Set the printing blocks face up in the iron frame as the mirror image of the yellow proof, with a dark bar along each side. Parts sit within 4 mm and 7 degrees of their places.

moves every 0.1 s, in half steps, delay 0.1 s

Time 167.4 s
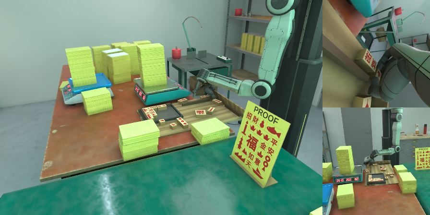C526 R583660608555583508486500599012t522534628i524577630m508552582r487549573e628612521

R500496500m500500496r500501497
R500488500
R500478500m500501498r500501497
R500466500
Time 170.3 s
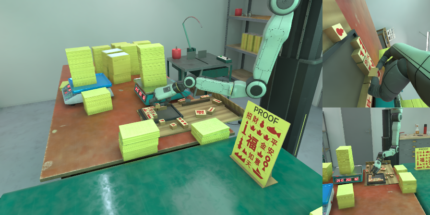C526 R488650560463580546408477467013t522534629i524578630m508554576r486552567e618611523

R500526500500500509500
R500528500
R500524500
R500518500
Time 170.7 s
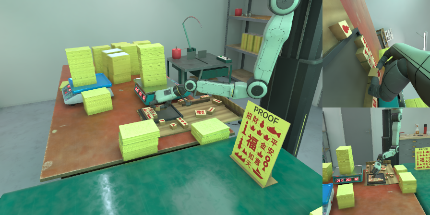C526 R488654560460579546409473467013t522534629i524578630m508554576r486552567e620611522

R500514500
R497508502
R493502504
R490502503
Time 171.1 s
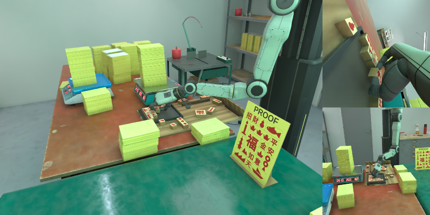C526 R487657560460579546409473467013t522534629i524577630m508554576r486552567e619611523

R490502503
hold
R498504501t501508497i501493498
Rt500503499i500497499
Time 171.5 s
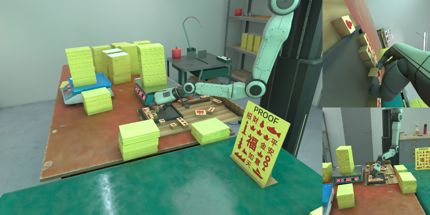C526 R486657561460579546410473467013t523534629i524577630m508554576r486552567e618611523

Rt500499500i500501500
hold
R498504501t500499500
Rt500499500i500501501
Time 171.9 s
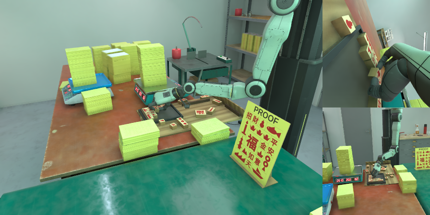C526 R486657561460579546410473467015t523533629i524578630m508554576r486552567e618611523

Rt500497500i500503501
Ri499504501
Rt500498499
Ri499504501
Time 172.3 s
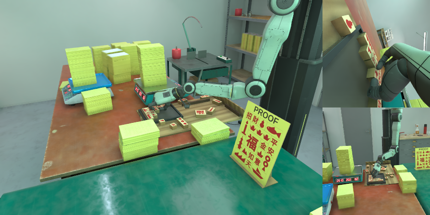C526 R486657561460579546410473467018t523530629i523579629m508554576r486552567e618611523

R500502500t500501500i500504501
R500498500
R500492500i500501501
R500480500m500500501r500499501
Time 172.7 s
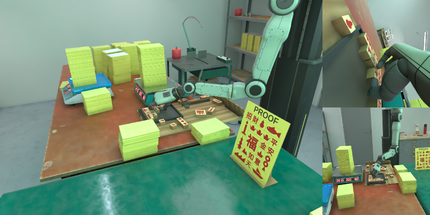C526 R486657561460579546409473467019t522530629i523583630m508554576r486552567e618611523

R500470500i500499500m500499506r500498505
R500478500m500500507r501497508
Rm500500507r501497508
Ri500499500m500500507r500499506
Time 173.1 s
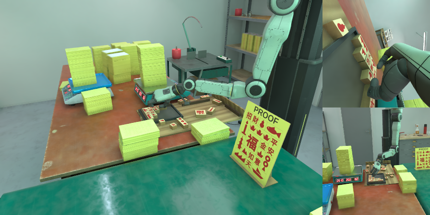C526 R486652561460579546409473467019t522531629i523583631m508554582r486549574e618611523

Rm500499506r500500504
R501500497500498500500t500498500i500502500
R509500483500486496500t500497500i499503500
R518500471499470494500t500497500m500500501r500500501
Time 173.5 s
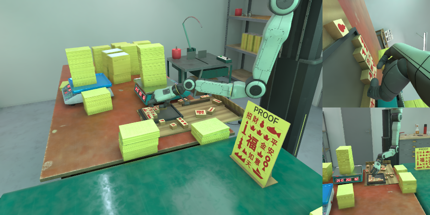C526 R486652560459579546410474465019t522530629i523583631m508553589r487549579e618611523

R522500465499462494500
R524500457500456491500
R530500447499446487500
R534498438501436486500
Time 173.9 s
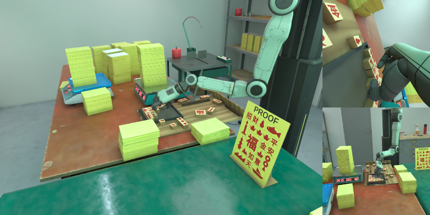C526 R491653551453582532423479439022t522528629i522585631m508553589r487549580e620611523

R535498435502432487500
R534500433504432486500
R535500432506432485500
R535500432507430487500
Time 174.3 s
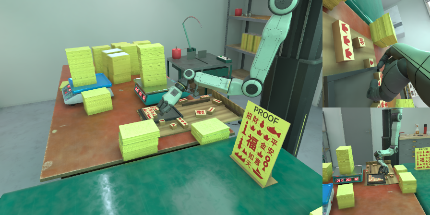C526 R499653535450586510461488409022t522528629i522585631m508553590r487549580e615610526

R534500430508430486500
R532500434509434488500
R527500441509442491500
R522500453508454493500
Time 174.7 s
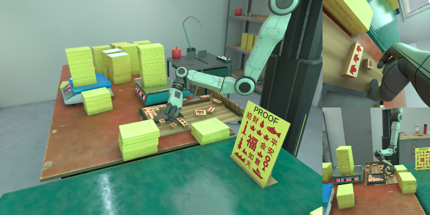C526 R506653520456590492510497401022t522527629i522585631m508553590r487549580e606608528

R516500468506468494500
R510500481503482496500
hold
hold
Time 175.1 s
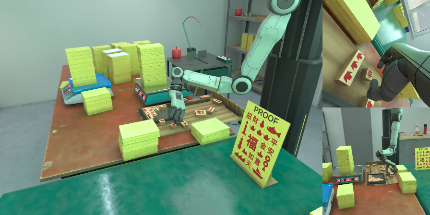C526 R509653513461591487530500405022t522527629i522585631m508553590r487549580e601607527

hold
R499514498
R497530499502500499500
R498532501
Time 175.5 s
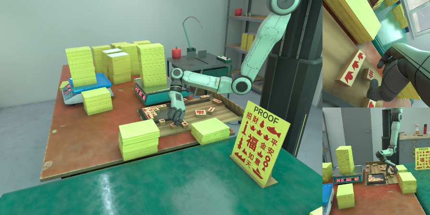C526 R509655513461591487530500405022t522527629i522585631m508553590r487549580e601607527

R500524500
R502516499
R502510499
R500506500
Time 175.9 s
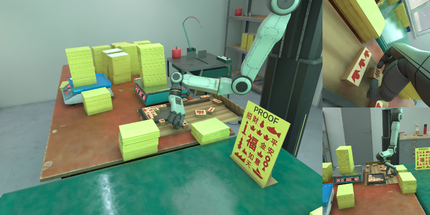C526 R509660513461591488530500405022t522527629i522585631m508553590r487549580e601607527

hold
hold
Rt500502500i500498500
Rt500505500i501495500
Ri501495500
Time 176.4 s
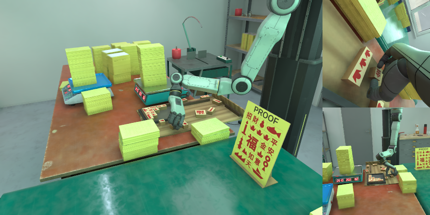C526 R509660513461591488530500405022t522528629i522585631m508553590r487549580e601607527

Ri501495500
Rt500502500i501495500
Rt500497500i500499500
Rt500501499i500497498m500500498r500500499
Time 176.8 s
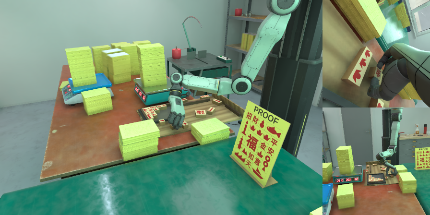C526 R509660513461591488530500405015t522532629i524579631m508553590r487549580e601607527

Rt501506497i501494496m500499496r500500496
Rt501510496i501492496
Rt500508497m500500496r500500496
Rt500509498i502490497m500500496r500500497
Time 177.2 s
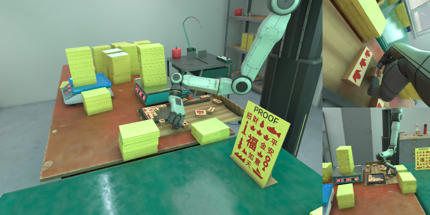C526 R509660513461591488530500405013t523533627i524578630m508552586r487549576e601607527

Rm500500496r500500497
Ri502489496m500500496r500501497
R500500500m500500496r500501497
R500494500
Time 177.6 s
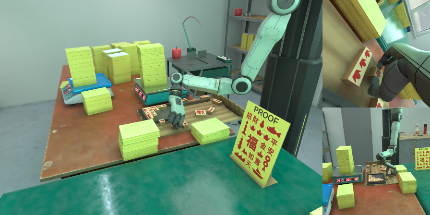C526 R509660513461591488530500405012t523534628i524578631m508552581r487549572e601607527

R500484500m500501497r500501497
R500470500
R499460503499502498500
R495456516497514499500m500501499r500501498
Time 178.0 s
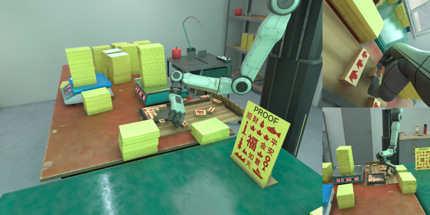C526 R509657513461591488530500405012t523534628i524578631m508553577r487550569e601607527

R491458533496530497500
R486474549494548497500
R483494560491558500500
R482504565491564500500
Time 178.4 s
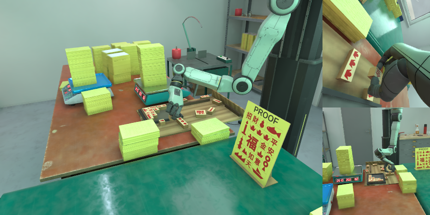C526 R507648520461592494508497400013t523534628i524578631m508554576r487551567e603607528

R481504568491566500500
R480504566493566504500
R480504566494566506500
R481504568494564506500
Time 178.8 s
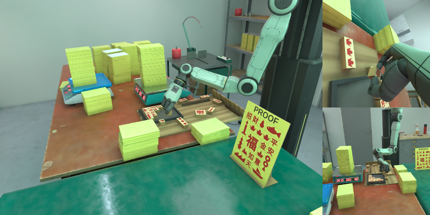C526 R503649536461592507460490409013t523534628i524578631m508554576r487551567e611609528

R479504569494564506500
R480506566495566507500
R480504566496564509500
R482502558498556508500
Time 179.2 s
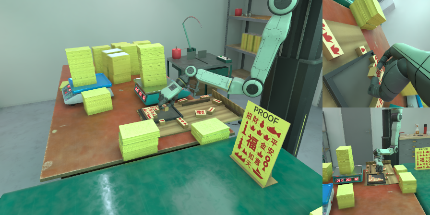C526 R498650551465591520422483440013t523534628i524578631m508554576r487551567e617610525

R485502547499548507500
R489502534501534506500
R493502520502520503500
R496500509501510502500
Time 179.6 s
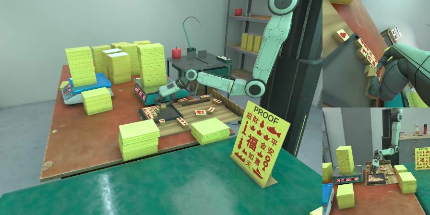C526 R495650562469590530407478471013t523534628i524578631m508554576r487551567e619611524

hold
R500500500
R500500500503500501500
hold
